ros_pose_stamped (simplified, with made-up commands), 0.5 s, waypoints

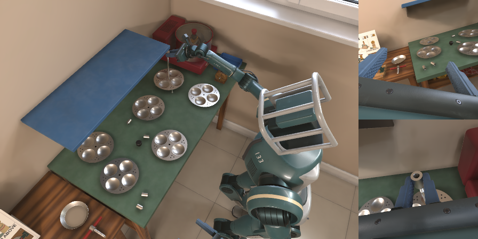R 644 -566 235, 91 -15 -40, -16 -99 -1, 19. L 312 345 244, 90 -43 -7, -41 -80 -44, 110. Base. Camera 286 592 1242, 15 -58 -80, -97 -25 0
right_pose: {position: {x: 0.6437, y: -0.5664, z: 0.2347}, orientation: {x: 0.833, y: -0.069, z: 0.547, w: 0.042}}
right_gripper: {position: 0.0187}
left_pose: {position: {x: 0.3120, y: 0.3453, z: 0.2443}, orientation: {x: -0.659, y: 0.317, z: -0.682, w: 0.003}}
left_gripper: {position: 0.1100}
base: {forward: 0.0000, left: 0.0000, turn_left: 0.000}

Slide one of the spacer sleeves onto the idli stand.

right_pose: {position: {x: 0.6437, y: -0.5664, z: 0.2207}, orientation: {x: 0.831, y: -0.070, z: 0.551, w: 0.041}}
right_gripper: {position: 0.0128}
left_pose: {position: {x: 0.3119, y: 0.3452, z: 0.2444}, orientation: {x: -0.659, y: 0.317, z: -0.682, w: 0.003}}
base: {forward: -0.0002, left: 0.0001, turn_left: 0.000}
